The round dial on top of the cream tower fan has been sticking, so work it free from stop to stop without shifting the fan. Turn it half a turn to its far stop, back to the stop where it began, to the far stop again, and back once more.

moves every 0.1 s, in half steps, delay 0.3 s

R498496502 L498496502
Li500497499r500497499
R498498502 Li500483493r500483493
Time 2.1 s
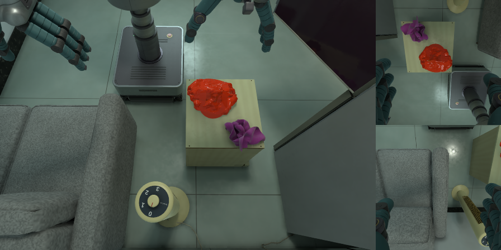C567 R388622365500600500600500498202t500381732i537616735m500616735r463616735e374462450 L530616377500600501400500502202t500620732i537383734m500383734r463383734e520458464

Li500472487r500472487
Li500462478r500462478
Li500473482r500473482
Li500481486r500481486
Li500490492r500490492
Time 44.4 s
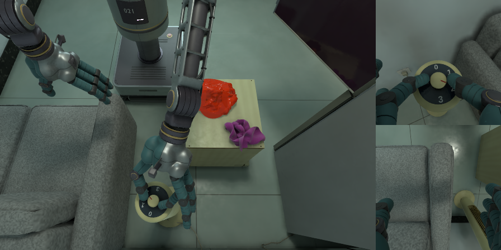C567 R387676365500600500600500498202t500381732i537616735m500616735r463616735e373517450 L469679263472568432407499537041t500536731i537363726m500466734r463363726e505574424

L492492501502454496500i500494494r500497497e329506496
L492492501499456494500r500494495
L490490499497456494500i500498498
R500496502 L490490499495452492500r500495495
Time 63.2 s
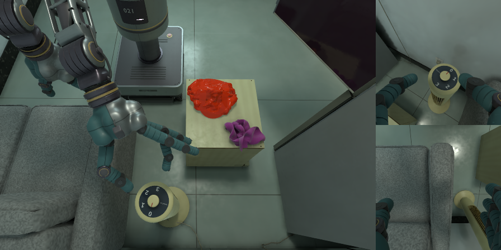C567 R387676365500600500600500498202t500381732i537616735m500616735r463616735e373517449 L468649279536565433413499452099t500564732i537344714m500437734r463338709e413558442

hold
L502498502i500496496
Li500496496
Li500496496
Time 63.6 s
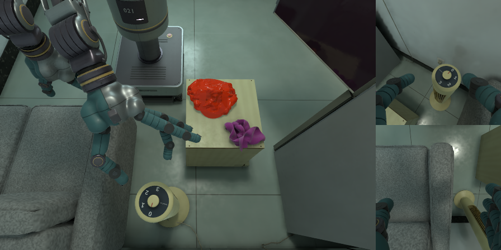C567 R387676365500600500600500498202t500381732i537616735m500616735r463616735e373517449 L468641283537566434413500451109t500570732i537343713m500433734r463336707e412552445

L504494502i500496496
L506494501i500496496
hold
Li500493494
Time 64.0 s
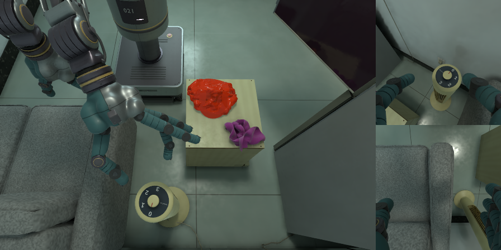C567 R387676365500600500600500498202t500381732i537616735m500616735r463616735e373517449 L469642283537566435413500450109t500570732i537345715m500433734r463336707e412552445

hold
hold
Li500494495
Li500495496
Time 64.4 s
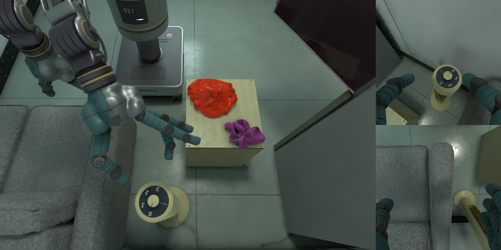C567 R387676365500600500600500498202t500381732i537616735m500616735r463616735e373517449 L469641283537566435413500450109t500570732i537348717m500433734r463336707e412552445

Li500494494
Li500494494
Li500494494
Li500496497
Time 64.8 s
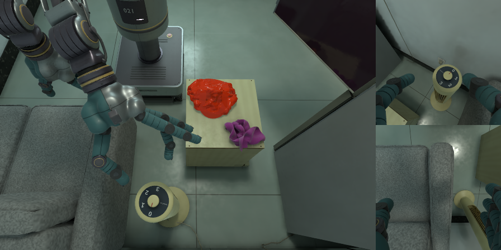C567 R387676365500600500600500498202t500381732i537616735m500616735r463616735e373517449 L469641283537566435413500450109t500570732i537344714m500433734r463336707e412552445

Li500496497
Li500494494
Li500494494
Li500494494
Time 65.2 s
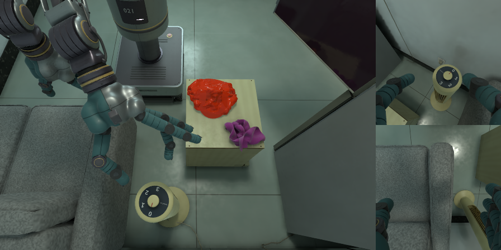C567 R387676365500600500600500498202t500381732i537616735m500616735r463616735e373517449 L469641283537566435413500450109t500570732i537344714m500433734r463336707e412552445

Li500496496
hold
hold
Li500496496
Li500496497
